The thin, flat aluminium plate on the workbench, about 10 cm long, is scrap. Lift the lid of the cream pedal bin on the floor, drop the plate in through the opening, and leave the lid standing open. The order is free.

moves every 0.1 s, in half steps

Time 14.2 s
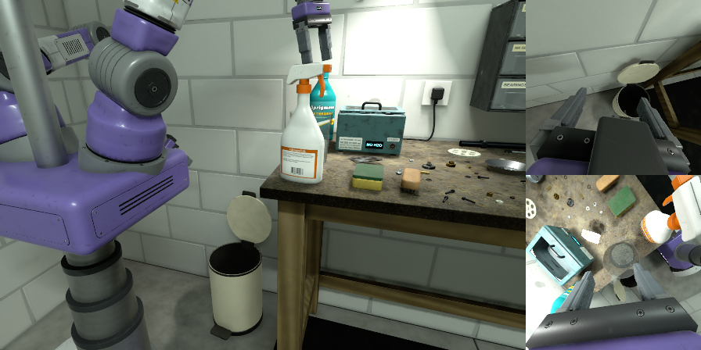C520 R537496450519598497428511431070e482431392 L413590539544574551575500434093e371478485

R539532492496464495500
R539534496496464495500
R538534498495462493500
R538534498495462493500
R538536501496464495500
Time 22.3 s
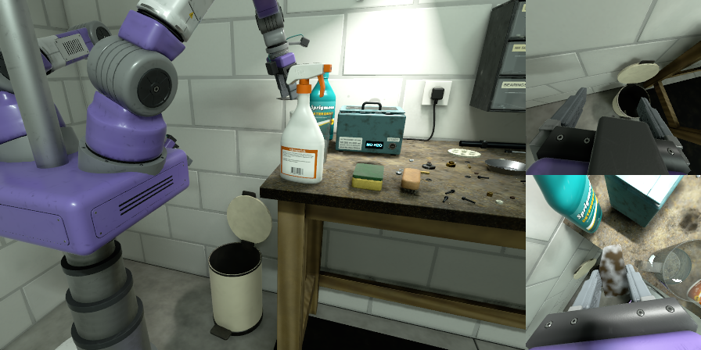C520 R519523490528594518545504411045e486439410 L413590539544574551575500434093e371478485

R426564551503496504500
R435576544
R446586536503498502500
R453594531503498502500
R457600524503496502500
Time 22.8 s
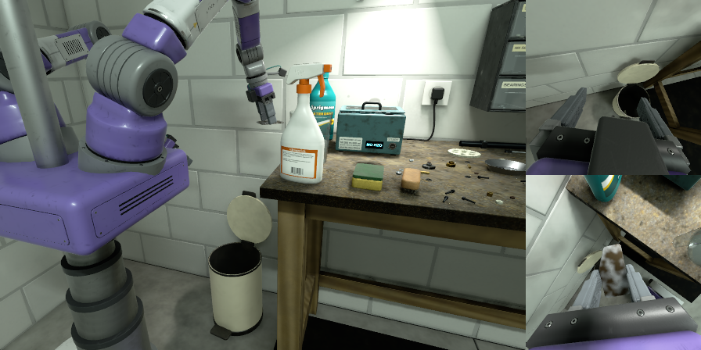C520 R503545500525594521547507412045e484447425 L413590539544574551575500434093e371478485

R460600523503496502500
R460600523
R461600524502498501500
R461600524503498502500
R460598523503498502500
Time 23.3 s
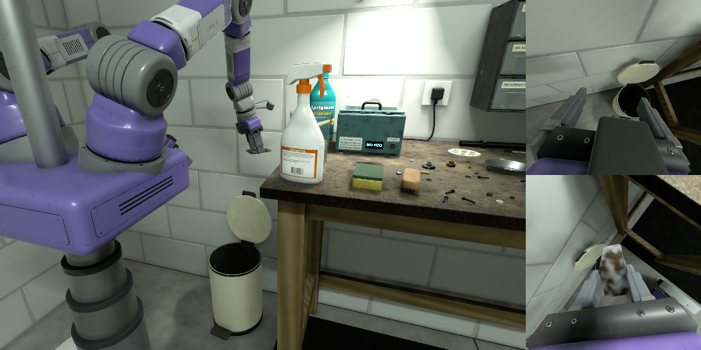C520 R493573506523594524549510413045e480460441 L413590539544574551575500434093e371478485

R460598523503498504500
R459598525503496502500
R461600524
R461598524502498501500
R461598524503498504500
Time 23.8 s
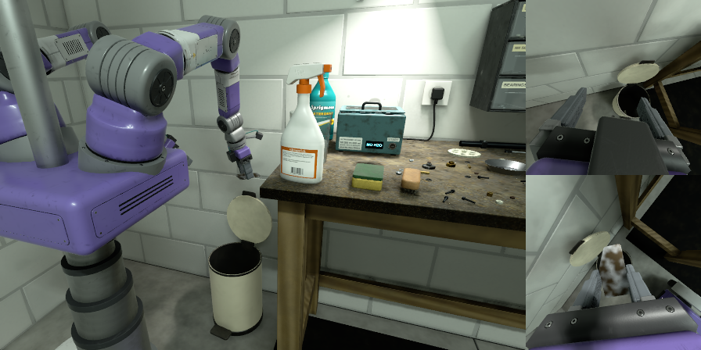C520 R482600513520594526551512415045e471480455 L413590539544574551575500434093e371478485

R460600523503496502500
R460600523503498502500
R460598526503498502500
R460598526
R461600524503498502500
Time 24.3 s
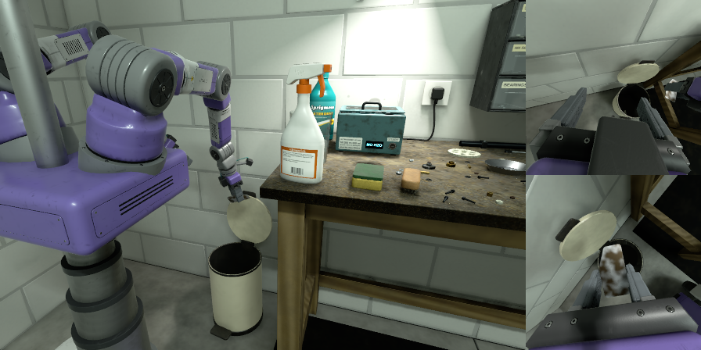C520 R471627519518594528552515416045e463507460 L413590539544574551575500434093e371478485

R462594523503496502500
R467586523
R474564518502498501500
R485542510
R494518506
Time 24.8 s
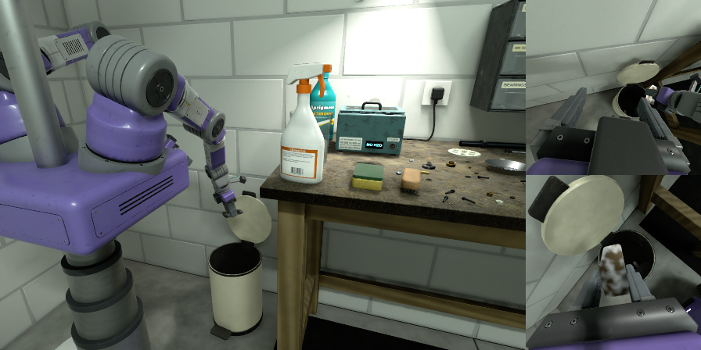C520 R464645524516594530554517417045e457534455 L413590539544574551575500434093e371478485

hold
hold
hold
R500502500 L500502500
R500508500e500510500 L500508500e500508500
R500520500e502518501 L500518500e500518500
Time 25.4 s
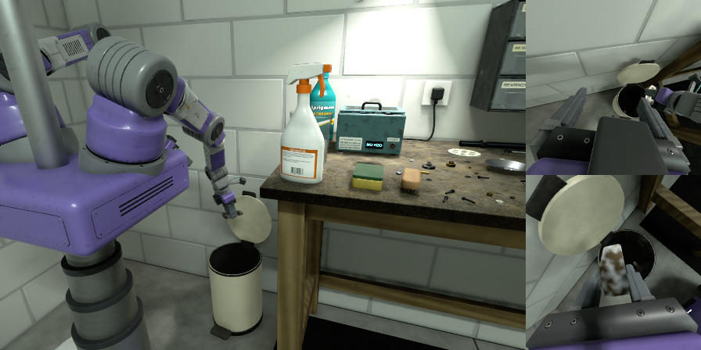C520 R464646524516594530554517417045e457537454 L413592539544574551575500434093e371479485

R500530500e502528501 L500530500e500530500
R502536501e502536501 L500538500e500536500
R502544501e499546497 L500544500e500544500
R500554500e495558493 L500552500e501552503
R500554500e495560493 L500554500e501552503
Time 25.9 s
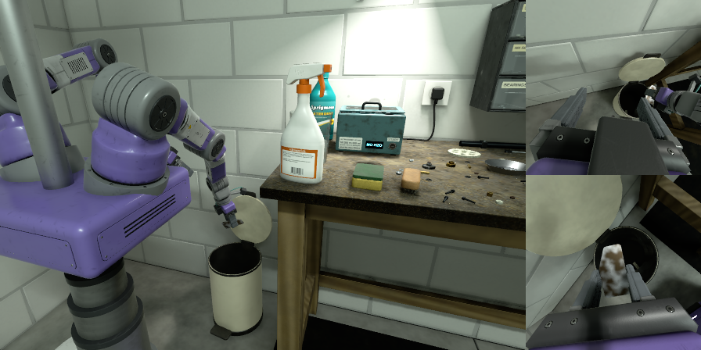C520 R464658524516594530554517417045e456548453 L413604539544574550575500434093e371490485

R499546502e497550496 L500546500e502546501
R500540500e500540500 L500540500e500540500
R500540500e498542499 L500540500e500540500
R500540500e500540500 L500540500e500540500
R500538500e501536503 L499538502e500538500
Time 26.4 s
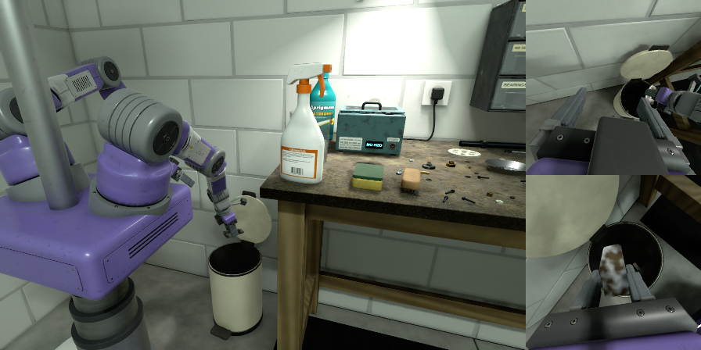C520 R464670523516594530554517417045e456561453 L413615539544574551575500434093e372502486

R502540501e500540500 L500540500e500540500
R499540502e502540501 L500540500e500540500
R500542500e502540501 L500542500e500542500
R502542501e500542500 L500542500e500542500
R500544500e498546499 L500544500e500544500
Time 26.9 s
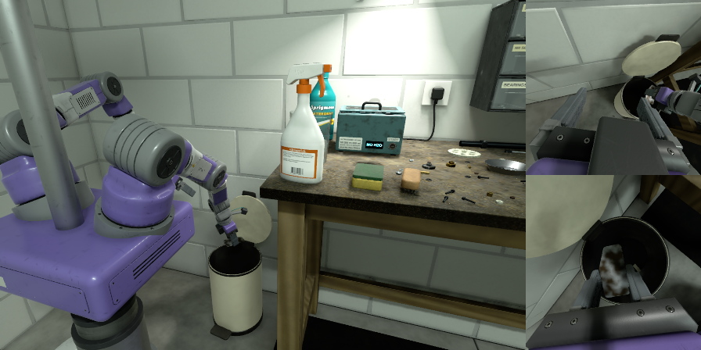C520 R464681524516594530554517417045e456572453 L413626539544574551575500434093e372513485

R498544499e498544499 L500544500e500544500
R500540500e502538501 L500538500e500540500
R500540500e500542500 L500540500e500540500
R500538500e502538501 L500538500e500538500
R500540500e502538501 L500540500e500540500
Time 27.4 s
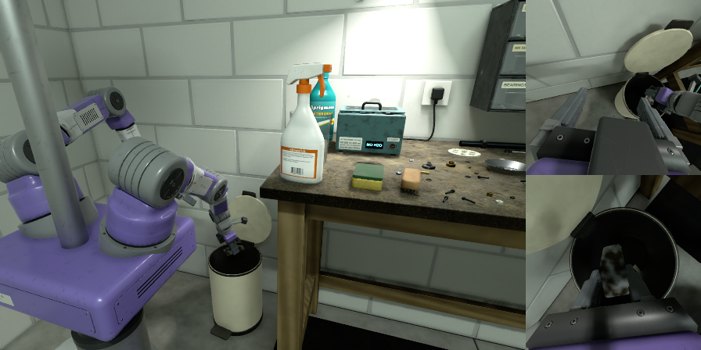C520 R464692524516594530554517417045e456583453 L413637539544574551575500434093e372524486

R502542501e500540500 L500542500e500542500
R500542500e499540502 L500542500e500542500
R499540502e500540500 L500542500e500542500
R499536502e503536504 L500538500e500538500
R500532500e507522508 L500530500e499532497
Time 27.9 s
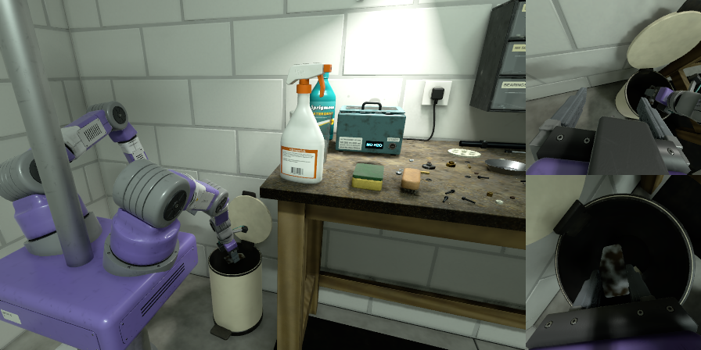C520 R464702524516594530554517417045e456594453 L413648539544574551575500434093e372535485

R500520500e505512507 L500520500e497522496
R500510500e501508503 L500510500
hold
hold
hold
hold
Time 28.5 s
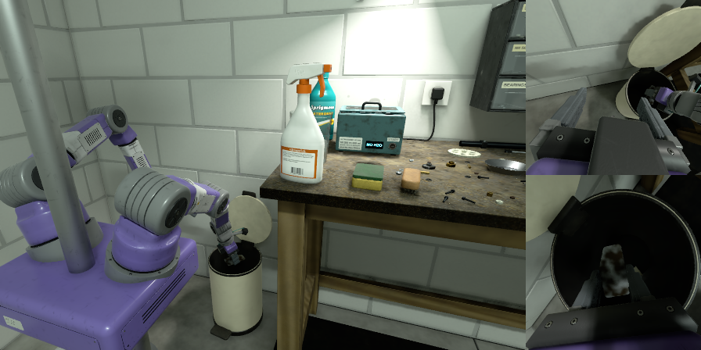C520 R464705524516594530554517417045e457596454 L413650539544574551575500434093e371538485

R500500500500500500527
hold
R500500500
hold
hold
hold
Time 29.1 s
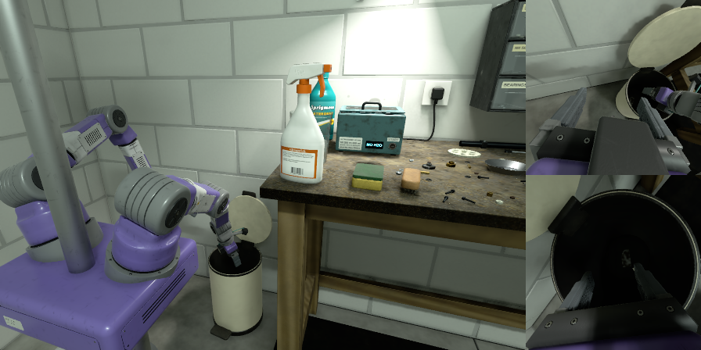C520 R464705524516594530554517417072e457596454 L413650539544574551575500434093e371538485

R500502500500500500522
R497486496
R494464490
R492434486
R489414478
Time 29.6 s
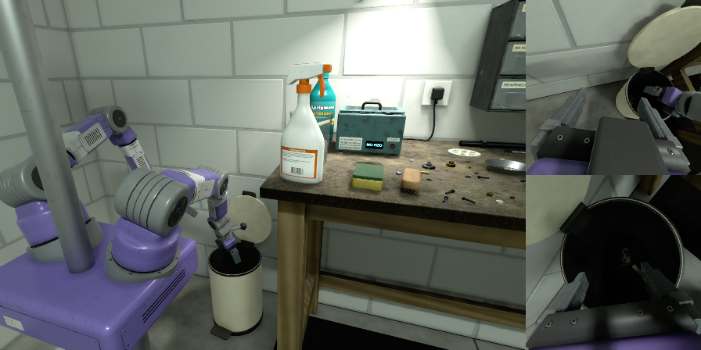C520 R462697522516594530554517418094e457583459 L413650539544574551575500434093e371538485

R487400474
R486396472
R486394472
R486394472
R485398473
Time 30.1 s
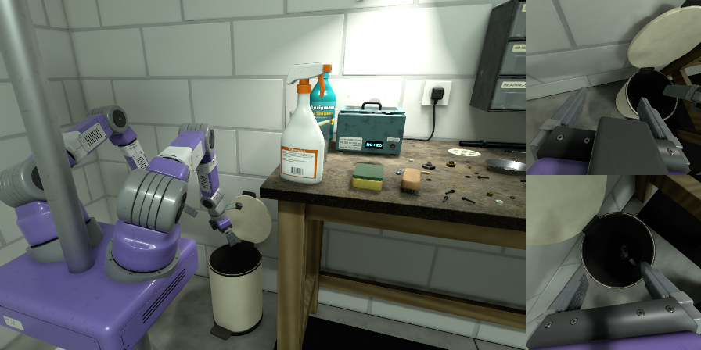C520 R459667514516594530554517417094e449548461 L413650539544574551575500434093e371538485

R485404473
R488422480
R492446486
R496472491
R497490496
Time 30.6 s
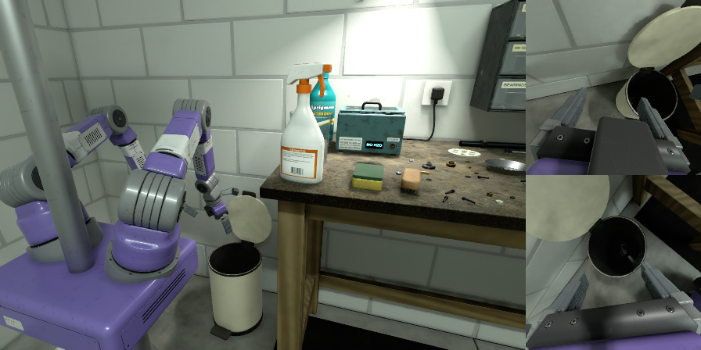C520 R457651510516594530554517417094e449531456 L413650539544574551575500434093e371538485

hold
hold
hold
hold
hold
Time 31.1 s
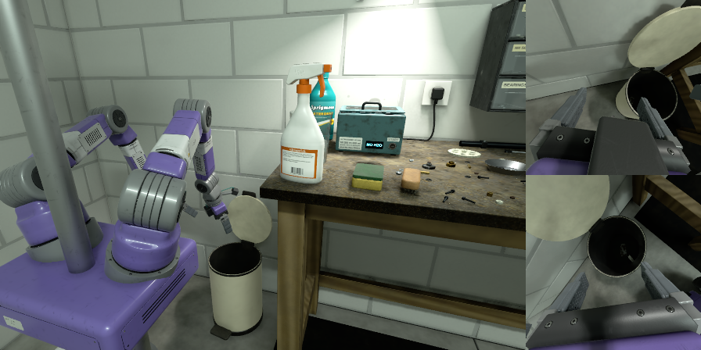C520 R457651510516594530554517417094e449531456 L413650539544574551575500434093e371538485

hold
hold
hold
hold
hold
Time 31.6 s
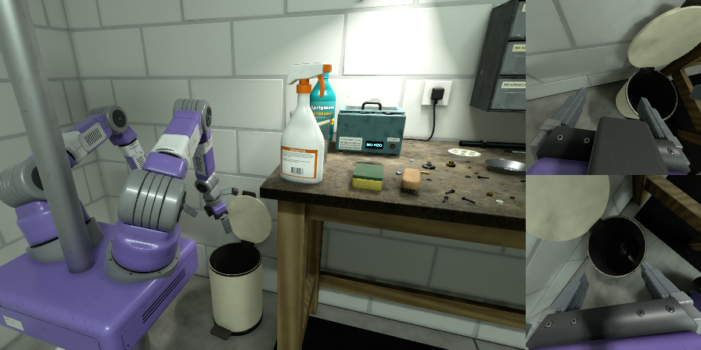C520 R457651510516594530554517417094e449531456 L413650539544574551575500434093e371538485

done
